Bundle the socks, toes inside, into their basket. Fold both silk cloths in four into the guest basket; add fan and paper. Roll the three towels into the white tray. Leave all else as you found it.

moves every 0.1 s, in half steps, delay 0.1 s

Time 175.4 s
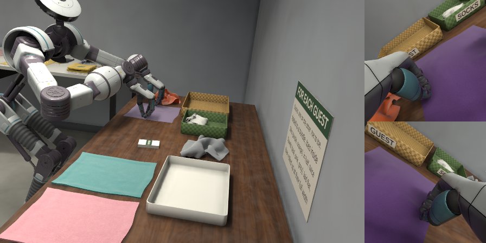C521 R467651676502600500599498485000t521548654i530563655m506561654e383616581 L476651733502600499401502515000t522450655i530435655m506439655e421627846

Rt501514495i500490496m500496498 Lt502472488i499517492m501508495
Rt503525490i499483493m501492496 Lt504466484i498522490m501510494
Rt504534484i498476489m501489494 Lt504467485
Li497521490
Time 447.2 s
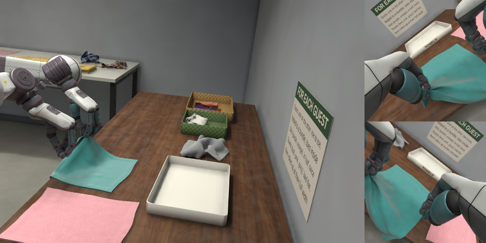C521 R414630502505600499600495495000t516553652i528558653m506563654e330574401 L421630547505600499404505526000t521449653i529433654m506433655e365604664

hold
Rt507511496i501496497m500496498
hold
Rt506510497i501497498m500497499
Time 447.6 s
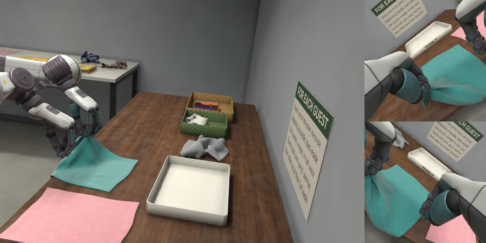C521 R414630502505600499600495495000t517554651i529559654m506564654e330574401 L421630547505600499404505526000t521449653i529433654m506433655e365604664

Rt505508497i501497498m500497499
Rt504500499i501501500m499500500
Rt503497500i501503501m499501500
Rt502496501i500504502m500501501
R509502498500502500500t502495501i502505502m499503501 L500506500t504471487i500519492m501511494
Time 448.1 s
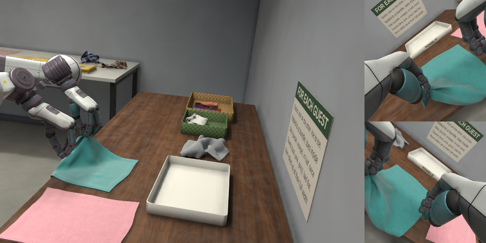C521 R414630502505600499600495495000t518553651i531562654m505565654e330574401 L421630547505600499404505526000t521449653i529433654m506433655e365604664

R535506493500504503500t501485502i501514502m499512502 L500518500t504470486
R558512491502508506500t501471502i501525502m500522501 L503528500i499519491
R569514488500510507500t501467501i500531501m501526501e528504524 L503534500i498517492
R569516488500510507500t501476500i499520499m502517499e529498528 L503534500t505475488
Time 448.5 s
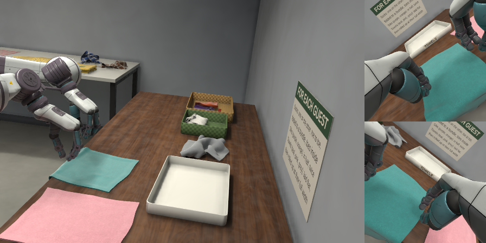C521 R422631500502600500600498491028t519533653i533581657m504580656e334575405 L421634547505600499404505526000t519444651i528434654m506437653e365607664

R569514488501510504500t501489499i498514498m501515499 L500534500
R563514490501510504500 L500528500
R553524490 L498534501501500502500
R550524492500504500500i499501500 L503526500501500504500
